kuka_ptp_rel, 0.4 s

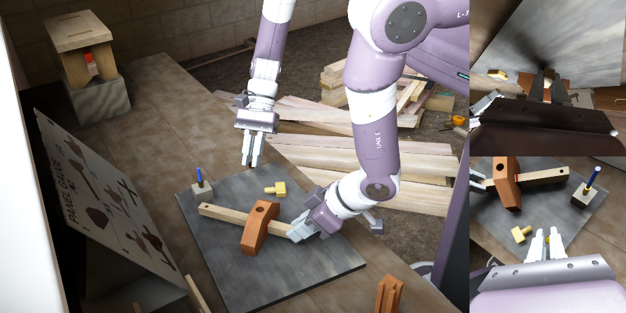R joints 22 36 77 53 -88 -34 -158, 455 -216 72, 41 44 -80, 74 -68 1, 14. L joints -14 75 10 105 -27 -49 -8, 452 11 46, 44 -46 -77, 73 69 0, 19. Torso joints 848. Base. Camera 742 563 676, -25 -78 -58, -93 36 -9

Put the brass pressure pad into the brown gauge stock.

R: PTP_REL {A1 -15.03, A2 -11.64, A3 3.48, A4 4.98, A5 11.21, A6 4.61, A7 4.83}
R: GRIP(0.1)
L: PTP_REL {A1 -0.06, A2 0.00, A3 -0.03, A4 -0.03, A5 0.04, A6 0.07, A7 0.03}
L: GRIP(0.0)
